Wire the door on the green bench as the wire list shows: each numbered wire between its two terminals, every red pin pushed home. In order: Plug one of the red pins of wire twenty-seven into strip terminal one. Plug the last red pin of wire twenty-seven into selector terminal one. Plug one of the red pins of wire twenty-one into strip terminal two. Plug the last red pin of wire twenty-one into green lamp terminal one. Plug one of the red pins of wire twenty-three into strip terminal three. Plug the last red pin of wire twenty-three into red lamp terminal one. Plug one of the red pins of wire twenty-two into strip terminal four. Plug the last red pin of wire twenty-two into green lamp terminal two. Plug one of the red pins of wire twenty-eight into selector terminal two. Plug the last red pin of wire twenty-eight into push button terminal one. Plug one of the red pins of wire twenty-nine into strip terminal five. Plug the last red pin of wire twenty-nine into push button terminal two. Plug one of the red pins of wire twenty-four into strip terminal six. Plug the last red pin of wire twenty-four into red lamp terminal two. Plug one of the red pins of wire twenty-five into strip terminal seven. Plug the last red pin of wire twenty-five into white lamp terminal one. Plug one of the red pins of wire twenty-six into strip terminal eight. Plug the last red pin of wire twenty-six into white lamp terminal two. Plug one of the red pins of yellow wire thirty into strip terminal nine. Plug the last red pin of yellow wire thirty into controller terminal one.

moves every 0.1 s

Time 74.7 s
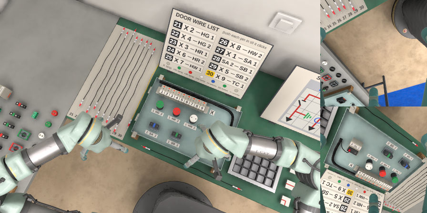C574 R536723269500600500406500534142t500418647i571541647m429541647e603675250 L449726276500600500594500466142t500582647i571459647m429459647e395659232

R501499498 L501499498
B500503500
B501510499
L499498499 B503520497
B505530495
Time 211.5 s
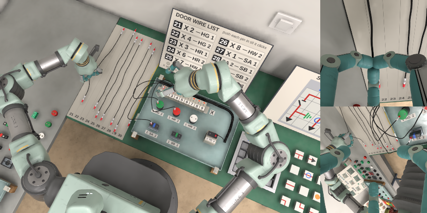C574 R506711323450584521504527404078t500453647i541524646m460523646e577691261 L419781363500600500600500497000t500506633i506495634m491495631e364713319

L504443506500513500500
L504446505500512500500
L503450504500511500500
L503459503500510500500
L502468503500508500500
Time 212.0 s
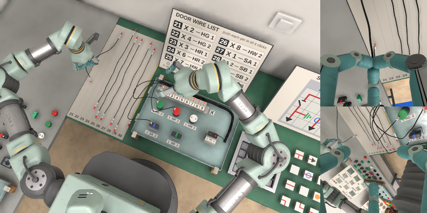C574 R506711323450584521504527404078t500453647i541524646m460523646e577691261 L420760366501600500598499480000t500505633i506495634m491495631e365702321

L502481501
hold
hold
hold
hold
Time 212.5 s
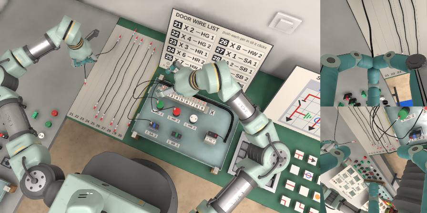C574 R506711323450584521504527404078t500453647i541524646m460523646e577691261 L420754367501600500597499475000t500505633i506495634m491495631e366699321

hold
hold
L502486498498499497500
L504472497496498494500
L507454497494497490500
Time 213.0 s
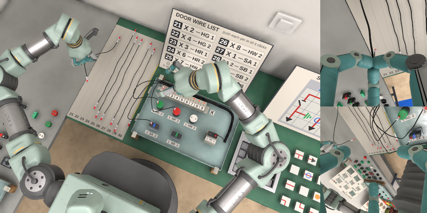C574 R506711323450584521504527404078t500453647i541524646m460523646e577691261 L421751367504600498597496476000t500505633i506495634m491495631e366698321

L508445496492496487500
L509437496491496485500
L510434496490495484500
L510433496490495484500
L510434495490495483500
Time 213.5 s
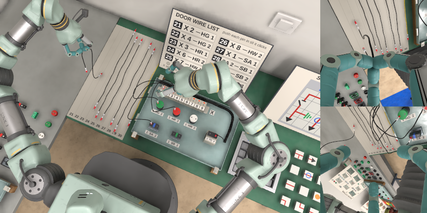C574 R506711323450584521504527404078t500453647i541524646m460523646e577691261 L425724365526596485595472485000t500505633i506495634m491495631e367688321

L511434494490495483500
L513434493490495484500
L518436490490496485500
L523439486491496485500
L528444481491496486500e517491506
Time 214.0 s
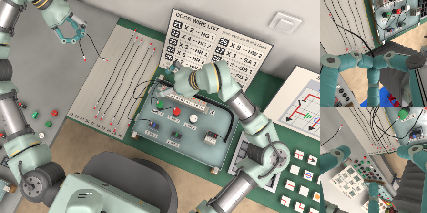C574 R506711323450584521504527404078t500453647i541524646m460523646e577691261 L432696362550583474585448497000t500505633i506495634m491495631e372679322

L533448477492496487500
L538454473493497489500
L542460470494497490500
L545466466495497491500
L547470464495498492500
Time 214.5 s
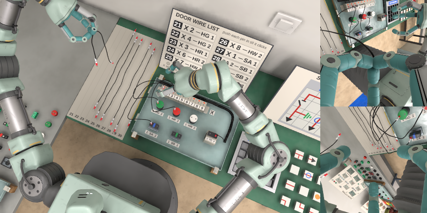C574 R506711323450584521504527404078t500453647i541524646m460523646e577691261 L449676351564570470575435507000t500505633i506495634m491495631e379678325

L549473463495498493500
Rt500504498i496498499m504498499 L549474464495498493500
R498499499t500510493i490494490m510494490 L548474464496498493500
R496500500501500501500t500512489i490494489m511493488 L546475465496498494500
R494501501t500512489i490494489m510494489 L543477467497498494500
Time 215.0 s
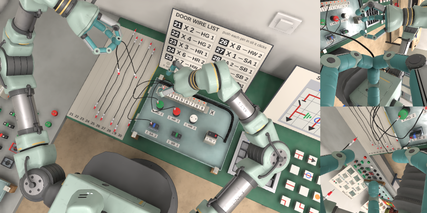C574 R506711324450584522504527404056t500463640i532518639m469518638e576691262 L471664336572561467568428514000t500505633i506495634m491495631e390680329

R494501501t500510496i493496499m506497499 L539480471497498495500
R493501501501500501500t500496503i498499497m501500498 L533483475497499495500
R493501501t500496501i499499498m501500499 L528484478497499496500
R493501501501500502500t500498496i500500497m500500497 L523487482498499496500e523502504
R494501501t500505495i499499498m501499498 L518489485
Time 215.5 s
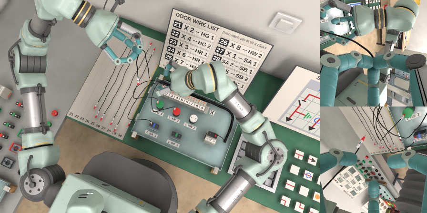C574 R503712325448583522504528404046t500466635i526515633m474515633e575693263 L486657325576555466563424518000t500505633i506495634m491495631e400679331

R494502501t500509497i489494494m511494494 L513492489499500498500
R494502502t500501500i500501500m499500500 L509494491
R493502502500500501500t500501499i497499499m503498499 L505496494499500499500
R493501502501500501500t500498500i505503503m495503503
R493501501
